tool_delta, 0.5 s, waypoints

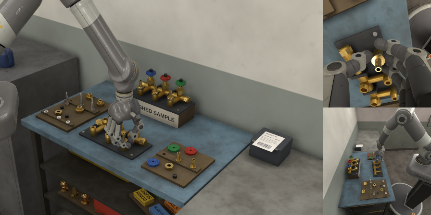R -114 858 1327, 0 100 0, -87 0 -50, 23, tips 0 -22 175, 30 3 172, 0 24 179, -30 18 178. Base. Camera 917, 1 48 88, 100 -2 0

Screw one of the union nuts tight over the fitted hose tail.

R499499484500500499519t500489500i500527505m500507499r500513500 B500500500
